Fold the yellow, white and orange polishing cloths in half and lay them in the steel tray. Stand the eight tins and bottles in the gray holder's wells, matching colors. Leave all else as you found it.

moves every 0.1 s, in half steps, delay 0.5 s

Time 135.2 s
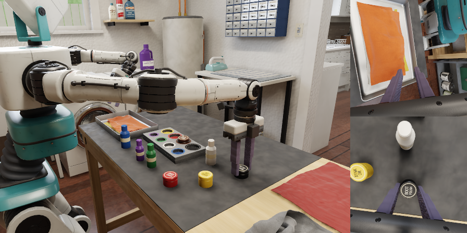C519 R550612436500600500582500557047e489535392 L417591571463583458432445452032e368530591

R479430522e500468503
R471446533e499480501
R465462542e501492504
R458474549e503490508
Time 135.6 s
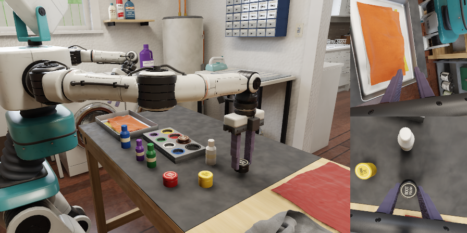C519 R550604436500600500582500557047e489533391 L417591571463583458432445452032e368530591

R452480559e503490511
R450484563
R450492563
R449500562
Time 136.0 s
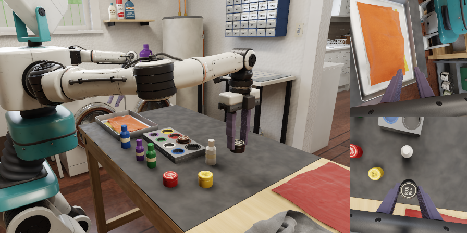C519 R546589440500600500582500557047e489528391 L417591571463583457432445452032e368530591

R449508562
R447514560
R450520557
R459526552
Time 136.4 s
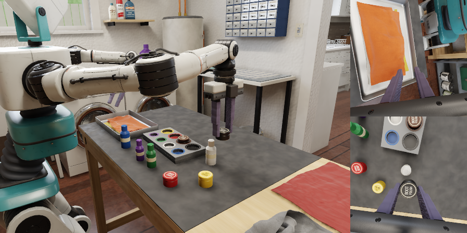C519 R535585452500600500582500557047e490525393 L417591571463583458432445452032e368530591

R465534544
R472550534e506510520
R479562524e505512515
R489556514
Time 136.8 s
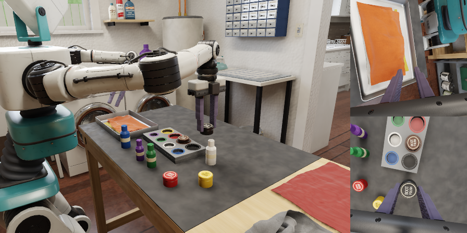C519 R524586466500600500582500557047e491525399 L417591571463583458432445452032e368530591

R499542504
R500522500
hold
hold
